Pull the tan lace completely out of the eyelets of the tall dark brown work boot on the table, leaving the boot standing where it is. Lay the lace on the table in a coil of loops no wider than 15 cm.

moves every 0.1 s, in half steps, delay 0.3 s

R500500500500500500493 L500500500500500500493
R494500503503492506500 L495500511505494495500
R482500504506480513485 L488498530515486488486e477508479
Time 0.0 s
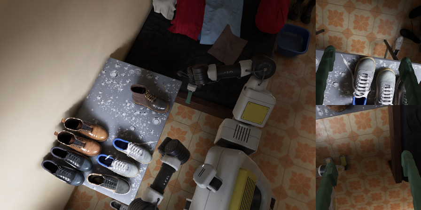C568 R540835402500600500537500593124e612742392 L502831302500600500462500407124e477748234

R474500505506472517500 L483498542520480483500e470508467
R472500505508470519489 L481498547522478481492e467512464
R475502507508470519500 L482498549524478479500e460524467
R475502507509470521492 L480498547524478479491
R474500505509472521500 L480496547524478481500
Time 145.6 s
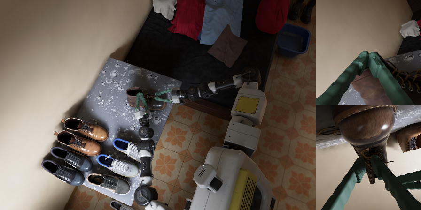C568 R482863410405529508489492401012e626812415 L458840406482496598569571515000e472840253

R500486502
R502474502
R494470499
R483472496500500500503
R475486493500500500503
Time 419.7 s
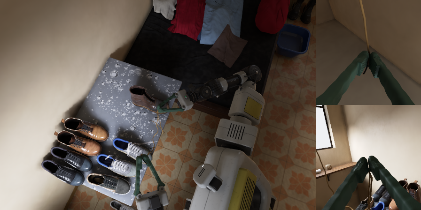C568 R490765348413474458457500590000e621805417 L480694282479466591408476469001e455765168

R467514478 L500500500
R460514483
R440520485
R421526494
R412528509
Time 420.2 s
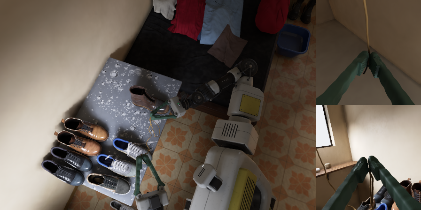C568 R481769340413474457456500590000e611791418 L480694282479466592408476469001e455765168

R416526524
R426526541
R436526554
R450528569
R463530577
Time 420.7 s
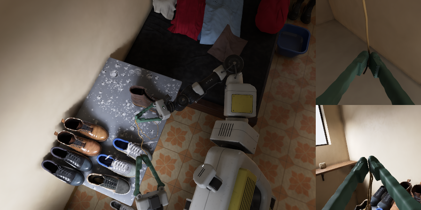C568 R461775341413474457456500590000e589780417 L479694282479466591408476469001e455765168

R480530583
R498530583
R514536581
R527538575498502500500
R538538566
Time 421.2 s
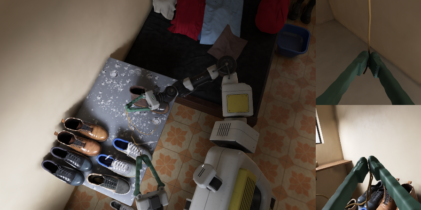C568 R448783359413474457456499590000e584784418 L480694282479466592408476469001e455765168

R547540555
R558540543
R564542532
R569540520
R571540505
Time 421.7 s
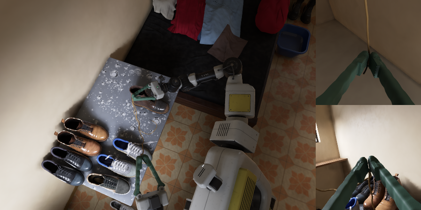C568 R456793378413474458457500590000e596793420 L480694282479466592408476470001e455765168

R571540491
R568538478
R564540464
R555542455
R546540444
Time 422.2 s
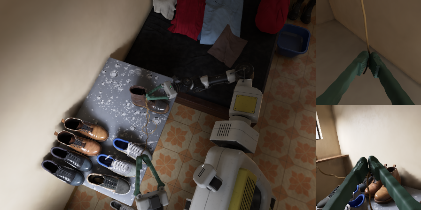C568 R475804382413474459457500590000e617807418 L480694282479466592408476470001e455765168

R535540437
R522540431
R507540429
R494538432
R485536439e392436537
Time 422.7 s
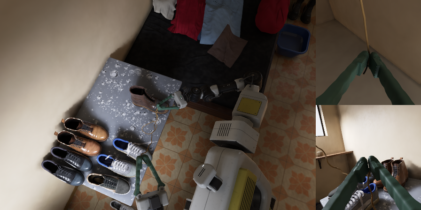C568 R489815369413474459457500590000e631820413 L480694282479466592408476470001e455765168

R477534446500498500500
R470534449500498500500
R464530456
R463528464
R464524472
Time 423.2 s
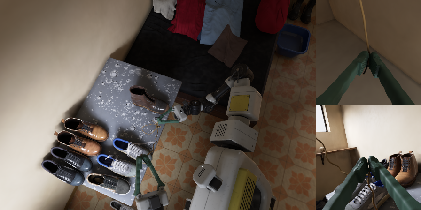C568 R487825352413474458456500590000e609808420 L480694282479466592408476469001e455765168

R472520481
R481512490
hold
hold
R500500500
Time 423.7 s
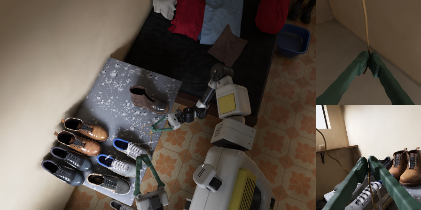C568 R478832343413474457456500590000e582807421 L480694282479466592408476469001e455765168

hold
hold
hold
hold
hold
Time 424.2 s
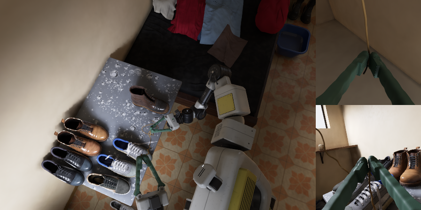C568 R477833343413474458456500590000e580808421 L480694282479466592408476470001e455765168

hold
hold
hold
hold
hold
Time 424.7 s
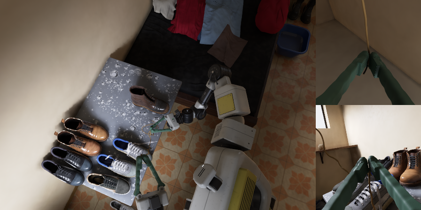C568 R477833343413474458456500590000e580808421 L480694282479466592408476470001e455765168

hold
hold
hold
hold
hold
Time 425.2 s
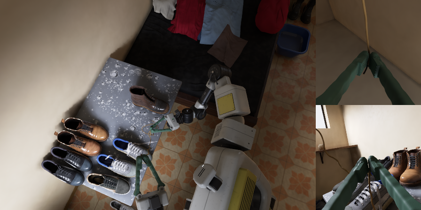C568 R477833343413474458456500590000e580808421 L480694282479466592408476470001e455765168

hold
hold
L494492521
L489482544
L485474562502500502500
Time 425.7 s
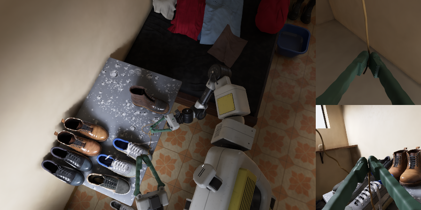C568 R477833343413474458456500590000e580808421 L480694282479466592408476470001e455765168

L482472571
L481470573504500500500
L482468571504500500500
L483470573e505488558
L483470573504500502500e504494568
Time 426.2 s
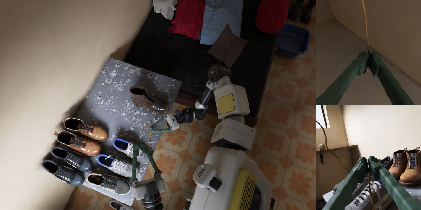C568 R477833343413474458456500590000e580808421 L477689294479465591408475469001e454762179

L482470571e502504580
L481470573
L483468573504500502500
L484468570
L482470571504500500500
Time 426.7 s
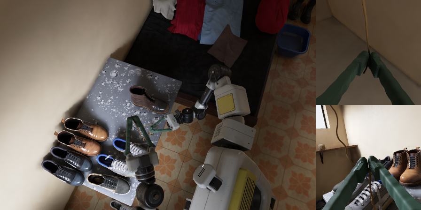C568 R477833343413474458456500590000e580808421 L472681313479463591408476469001e455760198

R500500500500500500524 L482470571504500500500
L485474562
L488478548504498502500
L493488525
L497496506
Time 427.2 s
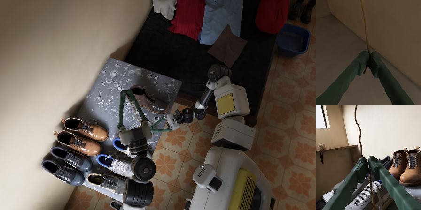C568 R477833343413474458456500590000e580808421 L467672333480461590408476469001e460757215

L500496498e501504510
R502500500500500500506 L500490498e504504514
R509498505 L500484502
R517496508 L502476500
R530494512 L504472500
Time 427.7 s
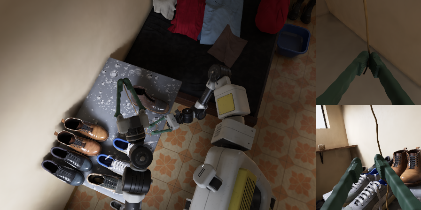C568 R477833343413474458456500590024e580808421 L465669339479459589408476468001e463756221

R541494519 L502474500
R547492524 L500482500
R551492524 L498488500
R547492522
R539492519
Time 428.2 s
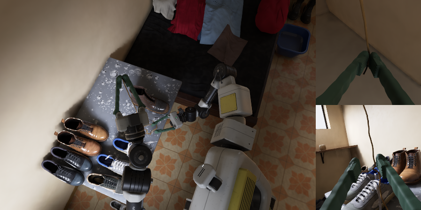C568 R483832346413474458456500590030e590808421 L465663340479459589408476468001e467752223

R522496511 L500500500
hold
hold
hold
R502500500
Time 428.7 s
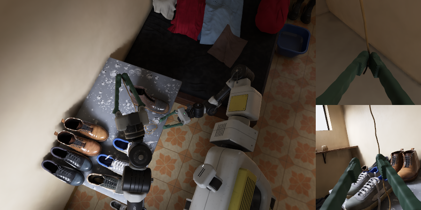C568 R494830351413474458457500590030e614811419 L465661340479459589408476468001e468751223

hold
R500500500
hold
hold
hold
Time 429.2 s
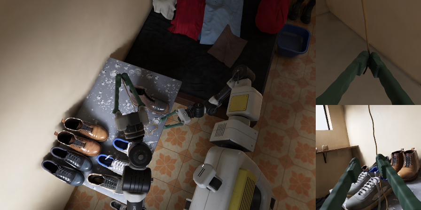C568 R494830351413474458456500590030e615811419 L465661340479459589408476468001e468751223

hold
hold
hold
hold
hold
